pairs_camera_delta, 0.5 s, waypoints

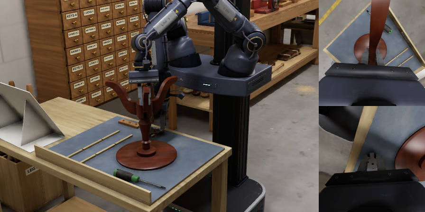R 17 85 1930, 4 93 37, -14 37 -92, 25. L -55 -14 1625, 6 99 10, -99 7 -10, 17. Base. Camera 848, -3 -93 -37

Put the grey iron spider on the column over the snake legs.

R: position x=+0 y=+0 z=+0 | L: position x=+0 y=+11 z=+5 rotation rx=+0.0 ry=-0.2 rz=-0.6 grip=-17 | base forward=+0 left=+0 turn_left=+0.0
